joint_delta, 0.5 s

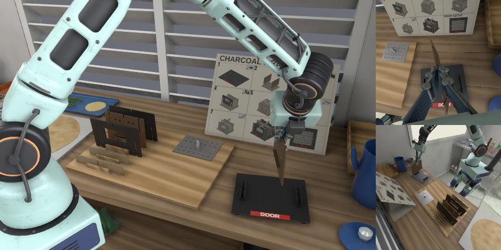R joints 21 38 -17 96 58 55 66, 587 -178 1015, 43 39 -82, 66 -75 -1, 3. Torso joints 414. Base. Camera -77 -544 1482, 58 63 -51, 72 -69 -4

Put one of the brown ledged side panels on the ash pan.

R549557494453536485504498 B500500500
